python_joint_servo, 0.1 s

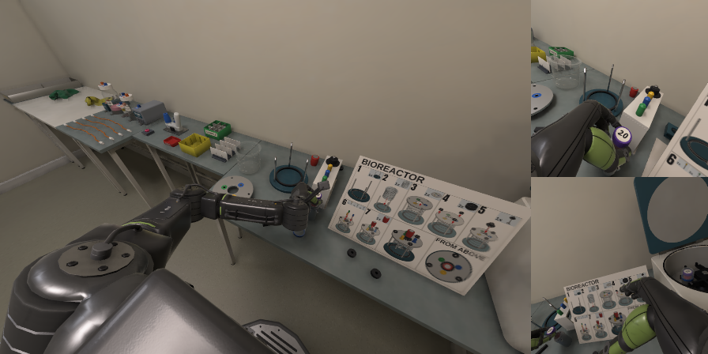R joints -2 55 33 128 -100 71 -117, 420 -308 1140, 29 77 -58, 93 -36 -1, 96, tips 15 -12 123, 21 106 124, 4 106 125, -13 107 122, -28 104 102. L joints 48 33 -74 111 -3 -81 143, 550 87 933, 60 -47 -64, -63 -78 -1, 17, tips 15 -25 124, 15 -69 125, 7 -45 65, -10 -42 58, -22 -41 54. Torso joints 459. Base. Head 30 44. Camera 94 40 1433, 63 36 -69, 50 -87 0
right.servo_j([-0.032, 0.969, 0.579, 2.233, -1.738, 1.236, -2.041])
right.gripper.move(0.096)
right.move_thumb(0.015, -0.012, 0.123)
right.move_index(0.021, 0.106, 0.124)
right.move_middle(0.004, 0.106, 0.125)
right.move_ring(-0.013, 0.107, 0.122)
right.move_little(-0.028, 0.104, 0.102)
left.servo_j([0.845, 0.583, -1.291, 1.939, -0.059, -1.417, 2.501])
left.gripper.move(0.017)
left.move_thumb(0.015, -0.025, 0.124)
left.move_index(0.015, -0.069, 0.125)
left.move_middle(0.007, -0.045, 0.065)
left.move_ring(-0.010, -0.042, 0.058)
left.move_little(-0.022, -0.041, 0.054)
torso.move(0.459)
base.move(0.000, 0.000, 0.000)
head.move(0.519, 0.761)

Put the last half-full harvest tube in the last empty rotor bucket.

right.servo_j([-0.032, 0.969, 0.580, 2.233, -1.737, 1.236, -2.040])
left.servo_j([0.816, 0.579, -1.304, 1.908, -0.094, -1.384, 2.522])
left.gripper.move(0.002)
left.move_thumb(0.016, -0.030, 0.123)
left.move_index(0.015, -0.064, 0.124)
left.move_little(-0.021, -0.041, 0.053)
